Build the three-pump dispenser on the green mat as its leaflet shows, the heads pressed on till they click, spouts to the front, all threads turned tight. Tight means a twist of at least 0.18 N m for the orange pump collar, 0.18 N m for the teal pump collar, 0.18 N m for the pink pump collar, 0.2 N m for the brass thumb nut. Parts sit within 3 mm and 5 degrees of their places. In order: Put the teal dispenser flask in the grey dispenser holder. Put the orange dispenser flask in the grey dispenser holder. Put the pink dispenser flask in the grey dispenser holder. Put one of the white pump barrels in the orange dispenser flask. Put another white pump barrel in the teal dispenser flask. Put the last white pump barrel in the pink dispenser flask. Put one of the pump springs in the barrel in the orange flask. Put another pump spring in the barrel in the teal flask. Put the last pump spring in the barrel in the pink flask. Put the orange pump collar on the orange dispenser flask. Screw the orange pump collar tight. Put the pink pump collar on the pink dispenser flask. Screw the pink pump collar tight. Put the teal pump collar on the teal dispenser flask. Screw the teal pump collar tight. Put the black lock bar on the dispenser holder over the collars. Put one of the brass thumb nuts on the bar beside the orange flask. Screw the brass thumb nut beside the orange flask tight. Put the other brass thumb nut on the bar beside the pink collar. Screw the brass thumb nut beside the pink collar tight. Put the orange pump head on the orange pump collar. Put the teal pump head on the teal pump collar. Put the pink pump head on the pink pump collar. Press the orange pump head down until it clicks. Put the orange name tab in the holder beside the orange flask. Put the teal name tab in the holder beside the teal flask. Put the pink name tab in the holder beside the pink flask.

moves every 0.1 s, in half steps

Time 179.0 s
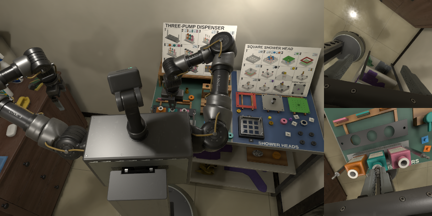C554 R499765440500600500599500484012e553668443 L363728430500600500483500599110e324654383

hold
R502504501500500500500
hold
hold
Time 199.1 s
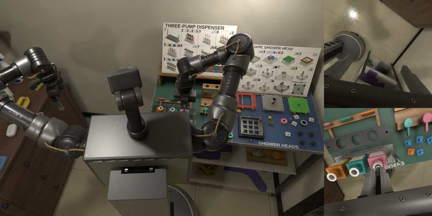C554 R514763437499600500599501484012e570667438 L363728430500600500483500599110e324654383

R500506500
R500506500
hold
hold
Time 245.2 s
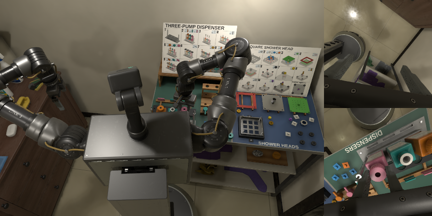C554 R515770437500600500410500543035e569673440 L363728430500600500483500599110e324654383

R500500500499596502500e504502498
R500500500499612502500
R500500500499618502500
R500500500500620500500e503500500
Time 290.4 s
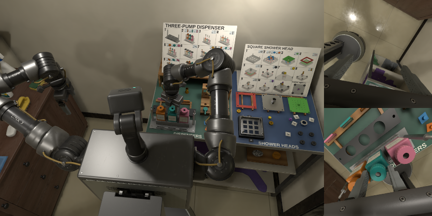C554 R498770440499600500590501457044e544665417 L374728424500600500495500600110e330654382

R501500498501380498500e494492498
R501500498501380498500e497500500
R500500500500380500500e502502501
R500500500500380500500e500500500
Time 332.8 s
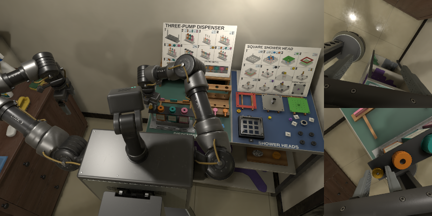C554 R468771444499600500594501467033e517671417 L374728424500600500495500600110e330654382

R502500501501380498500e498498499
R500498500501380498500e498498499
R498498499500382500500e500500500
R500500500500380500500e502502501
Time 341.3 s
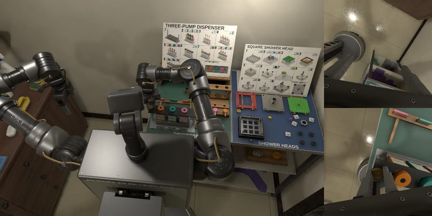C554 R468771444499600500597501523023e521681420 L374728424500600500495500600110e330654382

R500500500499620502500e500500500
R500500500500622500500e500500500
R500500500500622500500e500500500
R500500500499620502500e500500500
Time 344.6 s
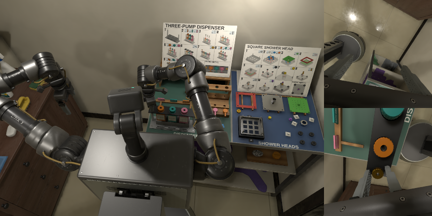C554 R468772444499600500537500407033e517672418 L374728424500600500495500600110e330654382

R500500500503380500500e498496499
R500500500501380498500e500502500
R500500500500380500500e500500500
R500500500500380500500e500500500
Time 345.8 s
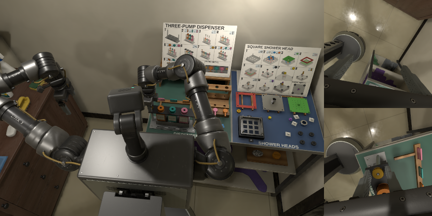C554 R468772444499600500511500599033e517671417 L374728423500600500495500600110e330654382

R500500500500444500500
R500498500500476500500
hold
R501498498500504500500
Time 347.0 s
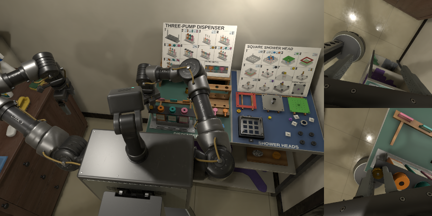C554 R468772444500600501589500546022e521681420 L374728424500600500495500600110e330654382

R500500500499618502500e502506501
R500500500499620502500e504502501
R500500500499622502500e503496500
R500500500499620502500
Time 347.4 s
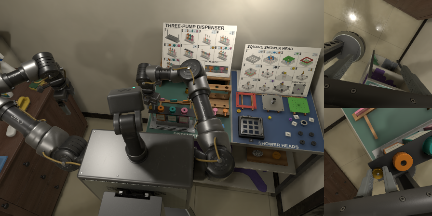C554 R468772444500600500586501450022e521681420 L374728423500600500495500600110e330654382

R501500498499620502500e502504501
R501500498499622502500e498492499
R501500498500620500500
R501500498500620500500e500500500
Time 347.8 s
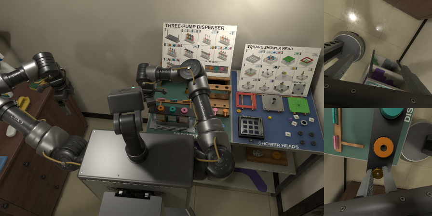C554 R468772444500600501514501401022e521682421 L374728423500600500495500600110e330654382

R500500500499606502500e503496500
R501500498499588502500e498492499
R501500498499570502500
R501500498500554500500
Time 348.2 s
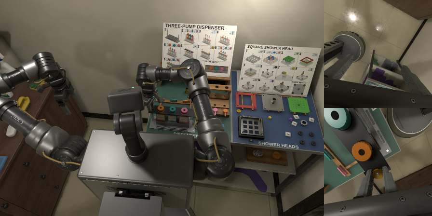C554 R468772444500600501449500414022e521681420 L374728424500600500495500600110e330654382

R501500498499548502500e500500500
R501500498499544502500
R501498498500530500500e498494499
hold
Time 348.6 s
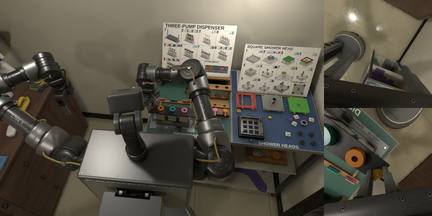C554 R468772444499600501426500433022e521681420 L374728424500600500495500600110e330654382

hold
hold
R501498498500514500500
R501498498500526500500
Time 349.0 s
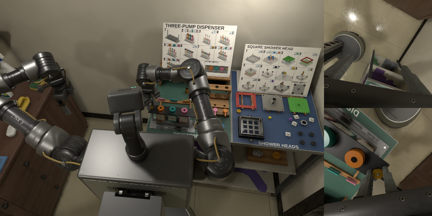C554 R468772444499600501423500437022e521681420 L374728424500600500495500600110e330654382

R501498498500532500500
R500500500499530502500
R500500500499520502500
hold
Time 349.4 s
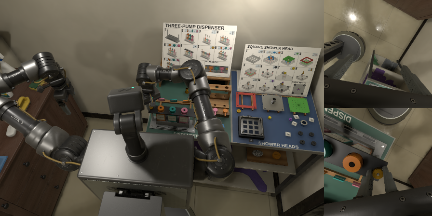C554 R468772444499600500413500452023e521683421 L374728423500600500495500600110e330654382

R500500500500504500500
hold
R500498500500502500512
hold
hold
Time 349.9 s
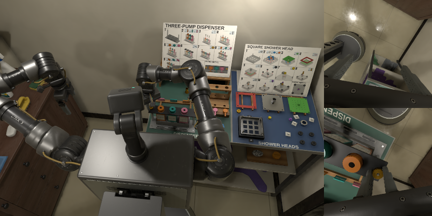C554 R468772444499600500412500452028e521683421 L374728424500600500495500600110e330654382

hold
hold
hold
R506482499500494500500
R513460500500486500500e510452493
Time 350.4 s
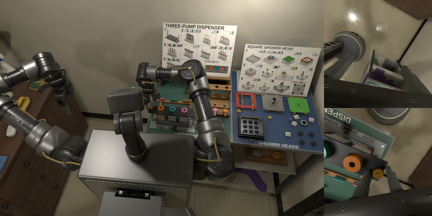C554 R468770444499600500413500451035e522682421 L374728424500600500495500600110e330654382

R532442501500476500500e526430489
R553436502500468500510
R574442505500466500500
R590456507500464500500
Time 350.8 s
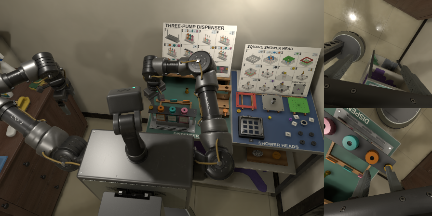C554 R478758445499600501425500434041e531668418 L374728423500600500495500600110e330654382

R598470509498462499500
R598478509498462499500e580468483
R598486509500462500500e577472480
R600492507500462500500
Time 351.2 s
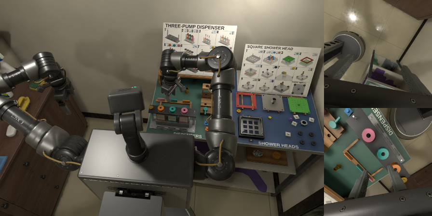C554 R500753447499600500447500415045e549662415 L374728424500600500495500600110e330654382

R602496507501464498500
R601500509501464498500
R603504510500462500500
R601508509500462500500e562494474
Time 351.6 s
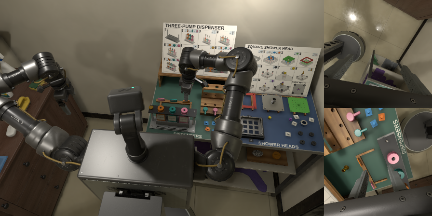C554 R522753449499600501472500404045e566660410 L374728424500600500495500600110e330654382

R600510507500462500500
R600512507501462498500
R598516509501464498500e558520479
R598520509500464500500e557528480
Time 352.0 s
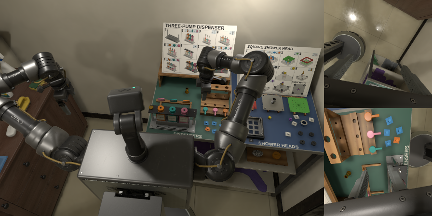C554 R541755450499600501496501400045e579661404 L374728423500600500495500600110e330654382

R598524509500462500500e558536479
R598526509501462498500
R596528509501462498500e540530483
R594532508501462498500e536532485
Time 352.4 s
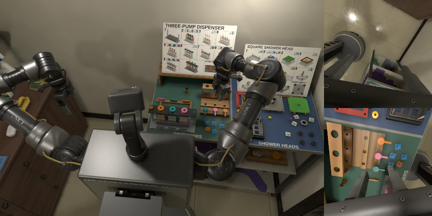C554 R564761452499600500527501404045e590668400 L374728424500600500495500600110e330654382

R592538507501462498500e534540488
R591542508501462498500e531544488
R588548509500462500500e526548492
R584554508500462500500e521554496
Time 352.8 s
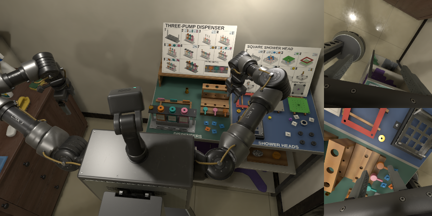C554 R584770454499600500553501415045e596678397 L374728423500600500495500600110e330654382

R572564507501462498500e516560499
R562574504501464498500e508560503
R542582504501468498500e500566507
R522584504501474498500e492560511
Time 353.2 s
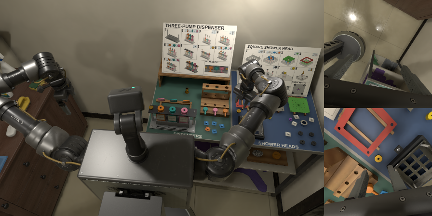C554 R598786455499600500573500432045e598691398 L374728423500600500495500600110e330654382

R508570503e490546510
R500548500
R498524499
hold
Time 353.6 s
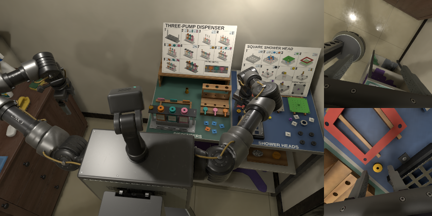C554 R599797455499600500577500437045e596699400 L374728424500600500495500600110e330654382

hold
hold
R499514502500498500492
R499528502
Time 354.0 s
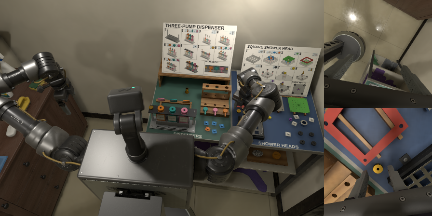C554 R599799455500600500578501437038e596699400 L374728423500600500495500600110e330654382

R498534499500500500500
R500528500
R500516500
hold
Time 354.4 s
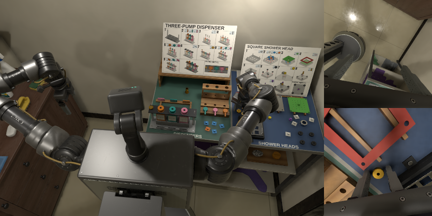C554 R598804455500600500578501437037e594703401 L374728424500600500495500600110e330654382

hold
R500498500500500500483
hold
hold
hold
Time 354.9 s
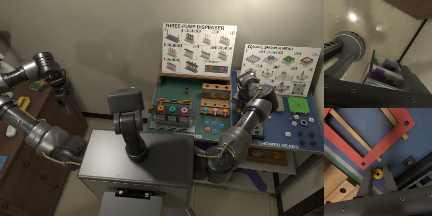C554 R598804455500600500578501437023e594703401 L374728424500600500495500600110e330654382

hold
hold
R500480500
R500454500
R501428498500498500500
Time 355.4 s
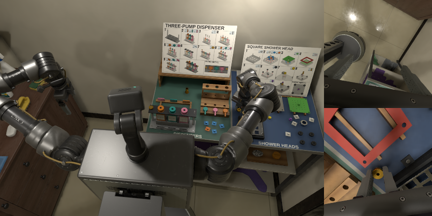C554 R598799455500600500578501437023e596700400 L374728424500600500495500600110e330654382

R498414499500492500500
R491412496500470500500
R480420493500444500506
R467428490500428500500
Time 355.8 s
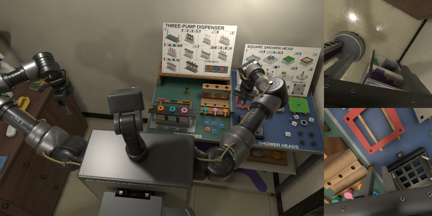C554 R596781455500600501590501456020e599687397 L374728423500600500495500600110e330654382

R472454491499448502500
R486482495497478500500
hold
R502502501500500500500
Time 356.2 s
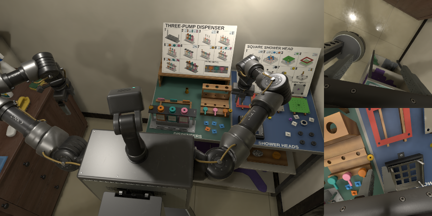C554 R593775453500600500598500479019e599682397 L374728423500600500495500600110e330654382

hold
hold
R490510503500498500500
R478526509500496500519
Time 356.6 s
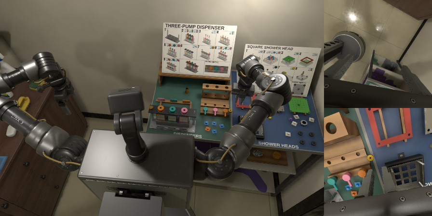C554 R592776454499600500598501479019e598683397 L374728423500600500495500600110e330654382

R470544513500494500500
R470558513500492500500
R480564510
R491562506501496498500
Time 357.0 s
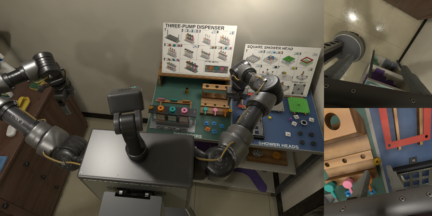C554 R587788456499600500599501484038e594690401 L374728424500600500495500600110e330654382

R497550500
R498536499
R501518498
hold
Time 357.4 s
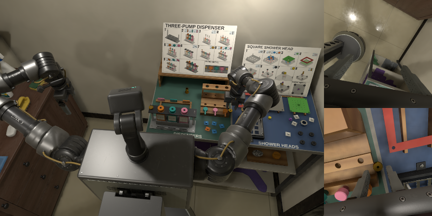C554 R586796456500600500599500485038e593696403 L374728424500600500495500600110e330654382

hold
hold
R499514502
R499530502
R500532500
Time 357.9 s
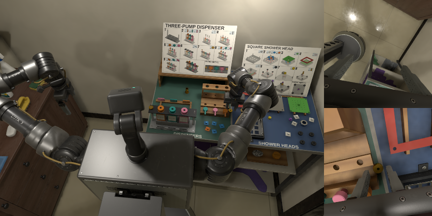C554 R586799456500600500599500485038e592698403 L374728423500600500495500600110e330654382

R500526500
R500514500
hold
hold
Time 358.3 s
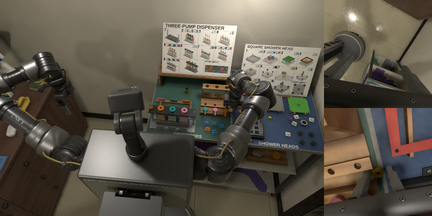C554 R586802457500600500599500485038e591700404 L374728424500600500495500600110e330654382

R500500500500500500480
hold
hold
hold
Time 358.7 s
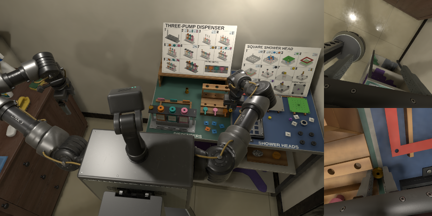C554 R586802457500600500599500485023e591700404 L374728424500600500495500600110e330654382

hold
hold
R500500500500500500495
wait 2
R500478500
R500452500
R498426499500498500500
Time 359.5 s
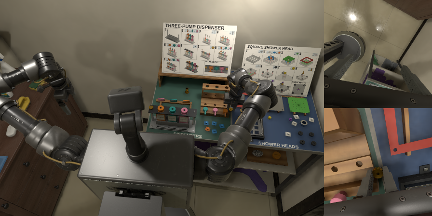C554 R586798457500600501599500485023e593697403 L374728424500600500495500600110e330654382

R498410496500490500500
R489406494500464500500
R479414492497438500500
R462424487497424500500
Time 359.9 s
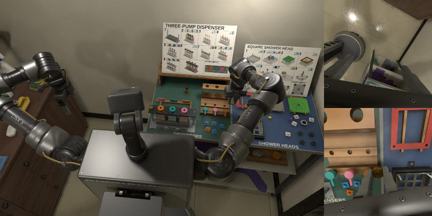C554 R584779456500600501599500510023e595684400 L374728423500600500495500600110e330654382

R450432480498418499500e497446490
R440438477500416500500e500460490
R433444472499416502500e496462492
R429452472499416502500e484454498
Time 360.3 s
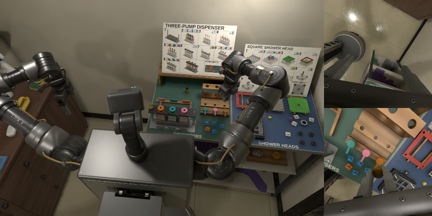C554 R571765451500600500574500567023e594673398 L374728423500600500495500600110e330654382

R424458471500416500500e479456502
R420462470500416500500
R418466469498416499500
R418474469497416500500
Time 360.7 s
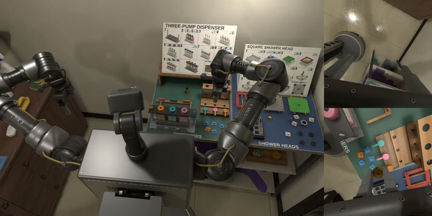C554 R557758445500600501528499596023e589664399 L374728424500600500495500600110e330654382

R416480469499416502500
R416490469499418502500
R418500469500418500500e453480520
R429516472500424500500e456490522
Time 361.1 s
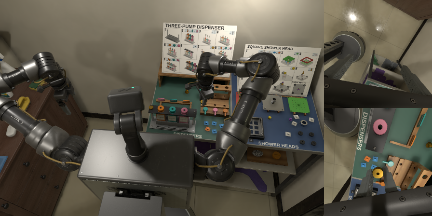C554 R536754438500600500459500591023e580659403 L374728423500600500495500600110e330654382

R444528478499434502500
R468532486499454502500
R488528496500474500500
R498516499500488500500
